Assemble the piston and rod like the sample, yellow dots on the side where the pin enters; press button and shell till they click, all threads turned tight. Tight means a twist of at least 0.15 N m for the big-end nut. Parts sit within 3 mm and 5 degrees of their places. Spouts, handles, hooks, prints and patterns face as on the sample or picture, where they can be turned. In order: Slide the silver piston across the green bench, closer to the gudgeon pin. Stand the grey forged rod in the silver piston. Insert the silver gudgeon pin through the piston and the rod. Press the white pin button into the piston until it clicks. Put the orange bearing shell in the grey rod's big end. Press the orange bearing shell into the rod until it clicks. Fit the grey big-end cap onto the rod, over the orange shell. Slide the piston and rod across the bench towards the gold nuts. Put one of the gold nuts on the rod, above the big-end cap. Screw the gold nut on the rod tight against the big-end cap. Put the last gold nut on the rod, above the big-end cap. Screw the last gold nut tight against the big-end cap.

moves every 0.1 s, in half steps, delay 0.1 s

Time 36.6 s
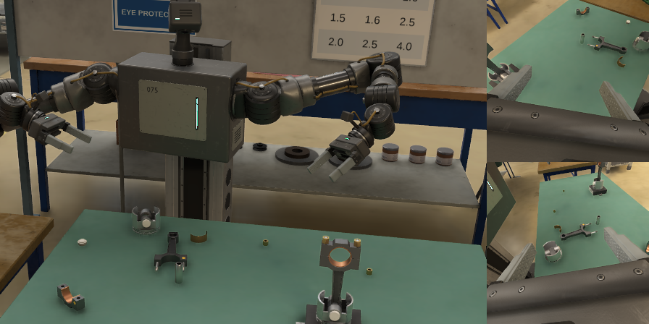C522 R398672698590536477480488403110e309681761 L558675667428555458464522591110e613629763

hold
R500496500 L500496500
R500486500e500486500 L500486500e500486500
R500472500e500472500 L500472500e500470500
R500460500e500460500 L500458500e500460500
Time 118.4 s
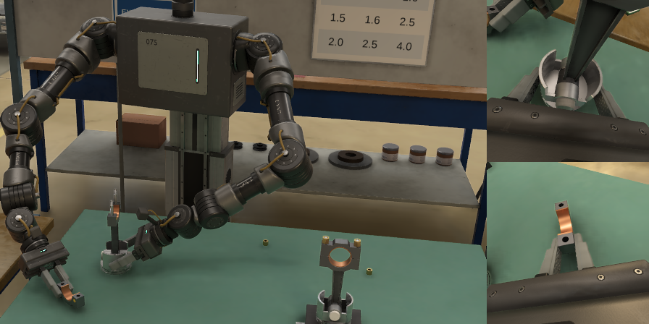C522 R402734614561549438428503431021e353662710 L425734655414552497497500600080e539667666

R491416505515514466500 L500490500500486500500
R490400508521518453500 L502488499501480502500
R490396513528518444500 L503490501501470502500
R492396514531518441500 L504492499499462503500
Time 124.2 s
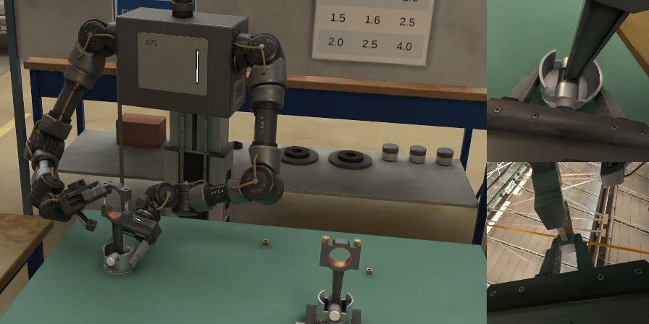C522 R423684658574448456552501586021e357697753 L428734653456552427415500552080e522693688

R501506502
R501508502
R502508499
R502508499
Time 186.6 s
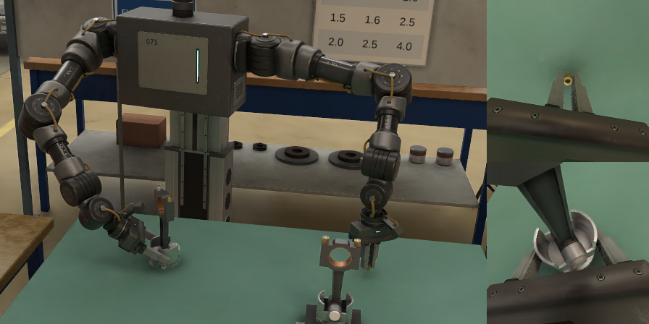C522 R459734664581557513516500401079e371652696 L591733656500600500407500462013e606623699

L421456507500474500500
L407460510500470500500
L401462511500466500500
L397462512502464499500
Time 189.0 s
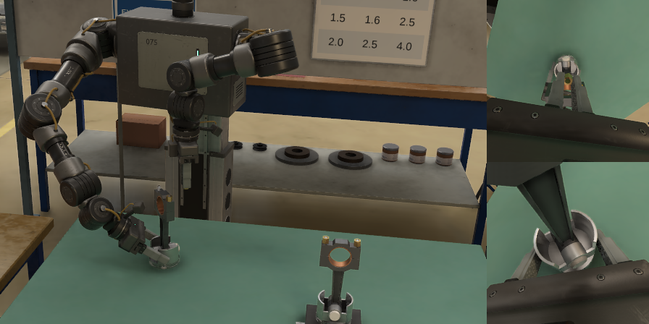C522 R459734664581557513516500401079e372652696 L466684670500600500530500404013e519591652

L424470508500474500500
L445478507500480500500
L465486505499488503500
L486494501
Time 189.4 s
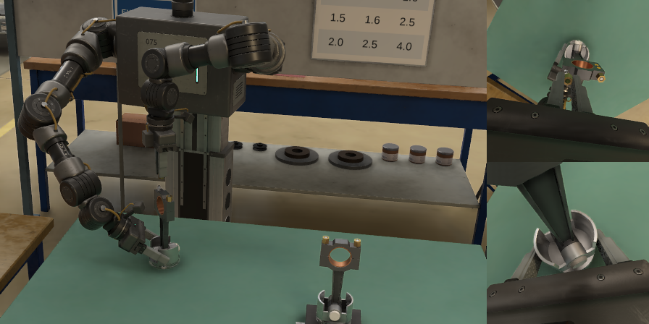C522 R459734664581557513516500401079e372652696 L454680671500600500543500410013e508588654

L496498500e495492504
L500500500500500500500
hold
hold
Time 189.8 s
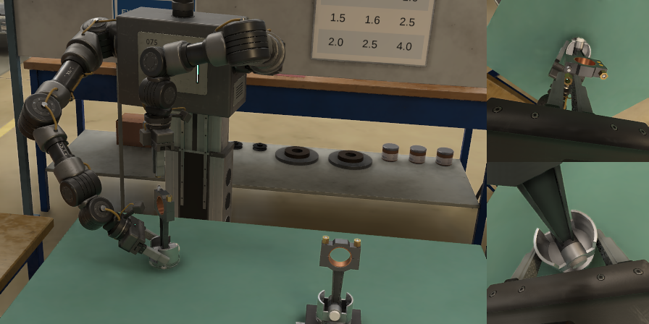C522 R459734664581557513516500401079e372652696 L453679671500600500544500410013e507587654

L500502500
L500506500
L500510500
L502512499
L502510499
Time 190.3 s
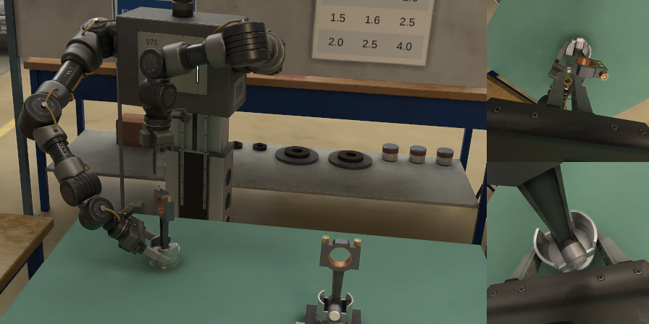C522 R459734664581557513516500401079e372652696 L453681671500600500544500410013e507589654

L500510500
L500510500
L501510502501498502500
L503510501
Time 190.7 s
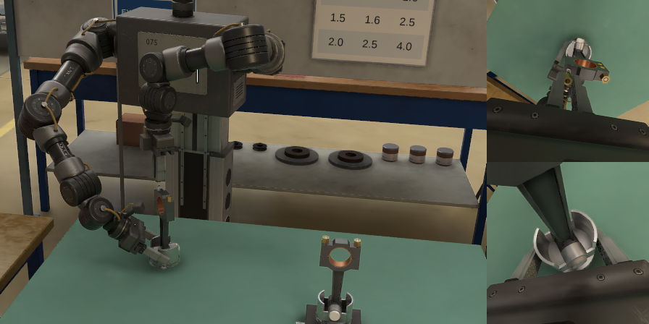C522 R459734664581557513516500401079e372652696 L453683671500600500544500410013e507591653

L502510499
L502510499
L500508500
L500508500
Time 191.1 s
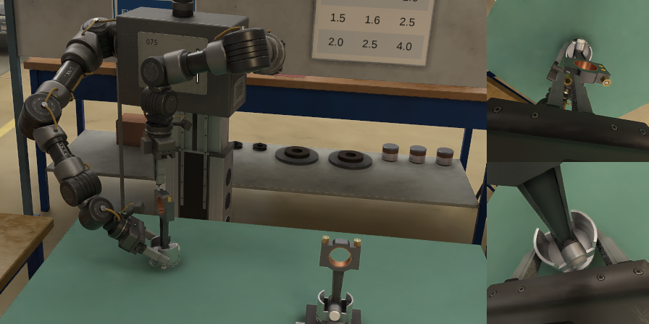C522 R459734664581557513516500401079e372652696 L454685671499600500545501410013e507592653

L500508500
L500508500
L500508500
L501510502
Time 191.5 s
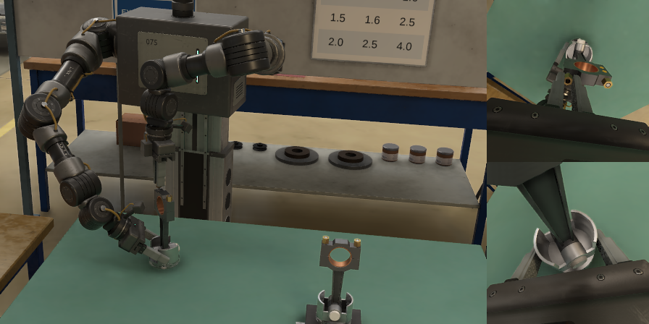C522 R459734664581557513516500401079e372652696 L454687671499600500544501410013e507594653

L501510502
L500500500
hold
hold
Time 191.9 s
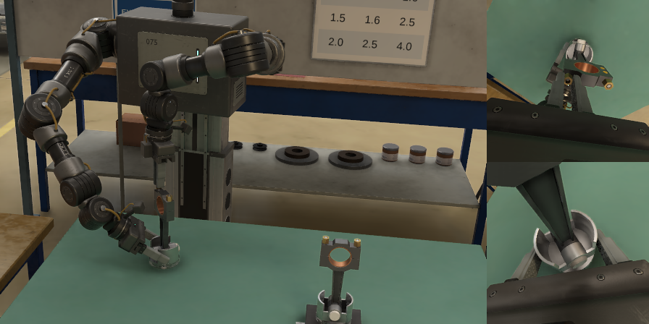C522 R459734664581557513516500401079e372652696 L454688671499600500544500410013e507594653

hold
hold
hold
L501500502502516499500
L501500502500536500500
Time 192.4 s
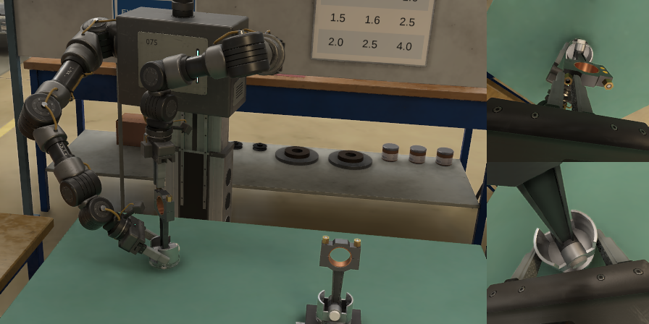C522 R459734664581557513516500401079e372652696 L454688671499600500543501410013e507594653

L501502502500568500500
L500502500500594500500
L500502500500608500500e493486505
L500502500500612500500
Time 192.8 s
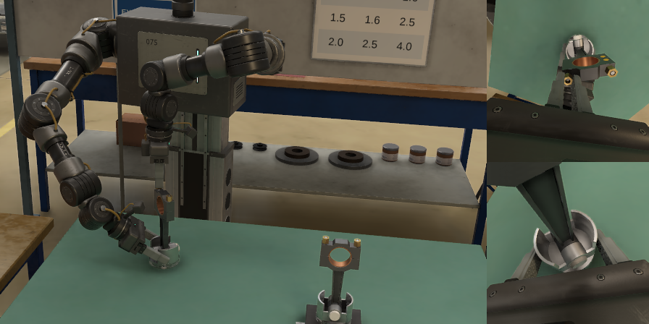C522 R459734664581557513516500401079e372652696 L454688671499600500491500400013e507592653

L500502500500610500500
L500502500500610500500
L500500500498610501500e492484507
L500500500498612501500
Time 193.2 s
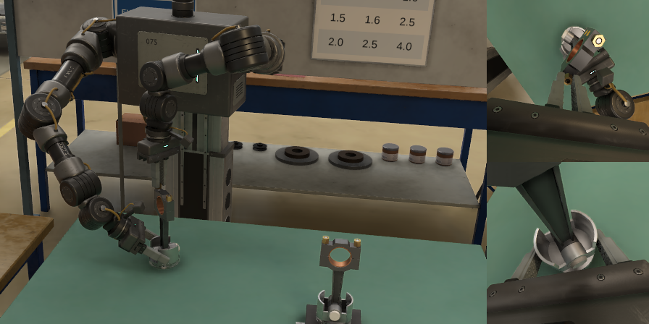C522 R459734664581557513516500401079e372652696 L454688671499600501422500437013e505590654

L500500500498612501500
L500500500498612501500
L500500500498610501500e495486504
L500502500498610501500
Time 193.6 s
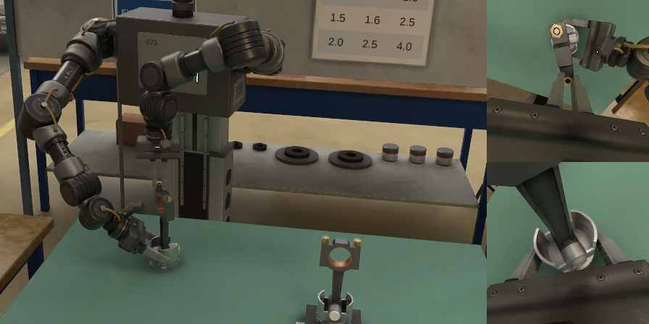C522 R459734664581557513516500401079e372652696 L454688671499600500401499513013e504587655

L500502500498610501500
L500502500498612501500e496486506
L502502499500612500500
L502502499501612502500
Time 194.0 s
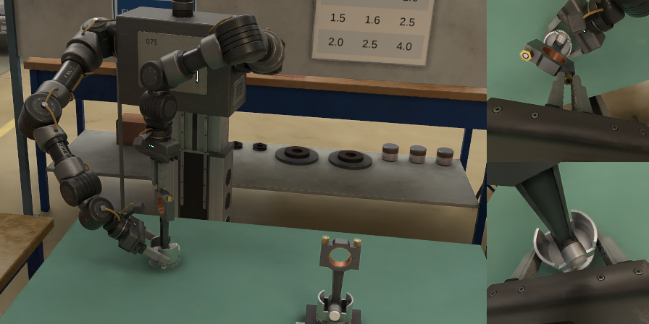C522 R459734664581557513516500401079e372652696 L454688671500600500440500580013e503585656

L500502500501612502500e496486506
L500502500498612501500
L500502500498612501500
L500502500500612500500
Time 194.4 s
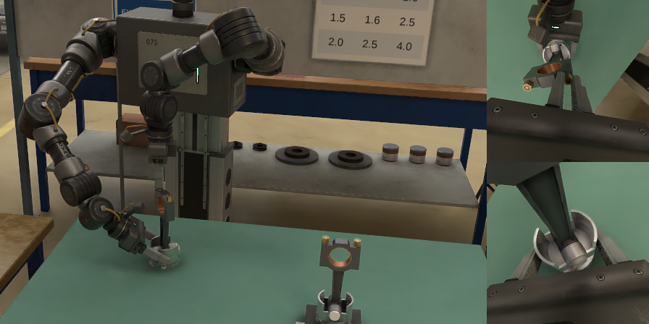C522 R459734664581557513516500401079e372652696 L454688671499600500517500599013e502582657

L499502498500612500500
L499502498501606502500e494486507
L500502500501582502500
L500502500498554501500
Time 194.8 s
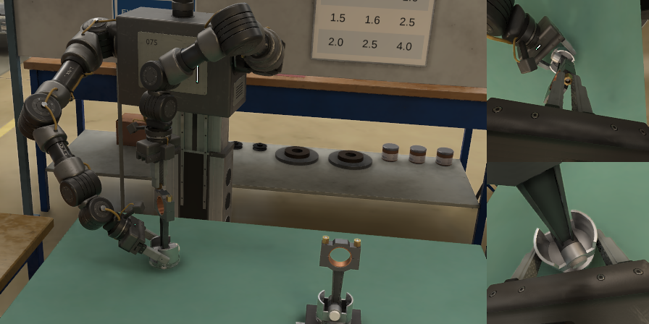C522 R459734664581557513516500401079e372652696 L454688671500600501581500559013e501579659

L500502500498540501500
L500502500500536500500
L502502499501536502500
L500502500500538500500
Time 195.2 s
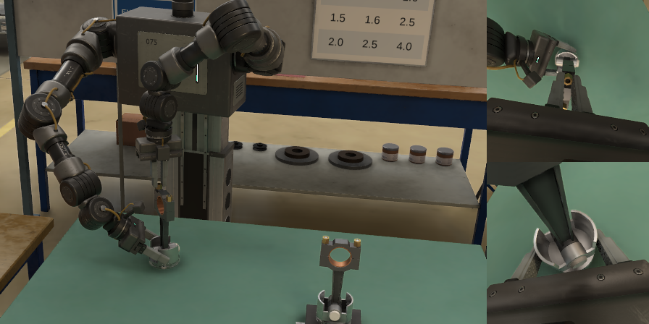C522 R459734664581557513516500401079e372652696 L454688671500600500595500532013e500578659

L500502500500544500500
L500502500500546500500
L500502500500530500500
L500502500500512500500
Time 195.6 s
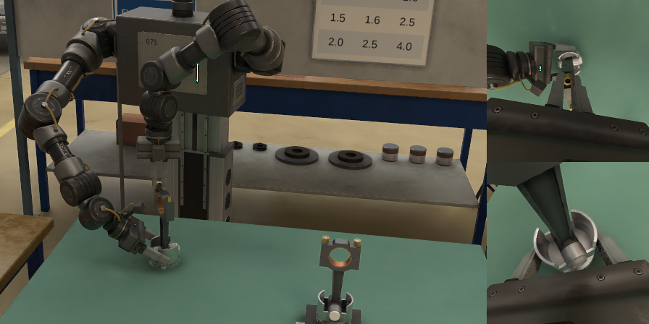C522 R459734664581557513516500401079e372652696 L454688671500600500600500502013e500578660

hold
hold
L500502500500482500510
L500500500500460500509
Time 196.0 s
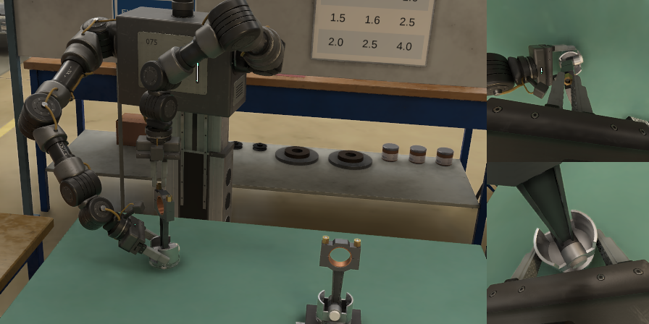C522 R459734664581557513516500401079e372652696 L454688671500600500600500500013e500578659

L500500500501428502500e507504497
L500500500501402502500
L500500500502390499500
L500500500502388499500
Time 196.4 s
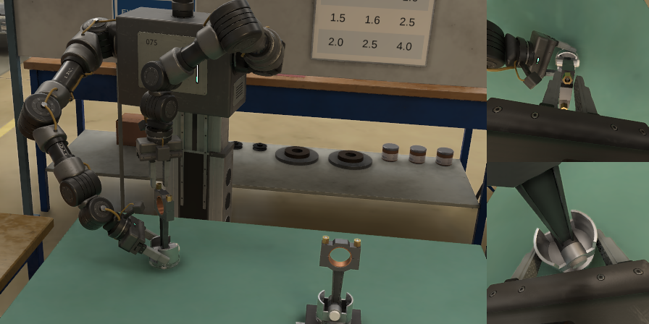C522 R459734664581557513516500401079e371652696 L454688671499600500584501554022e501580658

L500498500500388500500
L500500500499386498500e502510495
L498500501502386499500
L500500500500388500500
